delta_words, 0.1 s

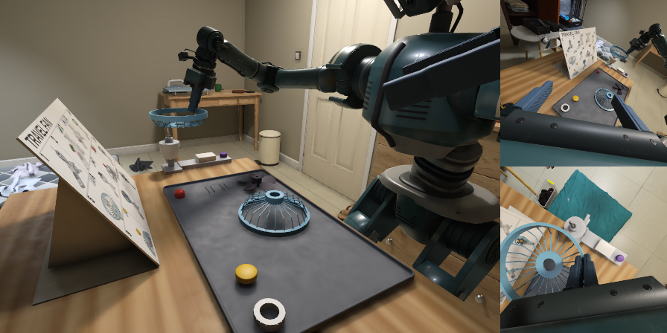R -180 143 888, -31 94 10, 30 0 95, 4. L 142 14 252, -74 44 52, 54 -9 84, 110. Base. Camera 362, 1 36 93, 100 -2 0

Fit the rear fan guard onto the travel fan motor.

R left 27 up 3 away 45 cw 8 close 4 L right 0 B500500500
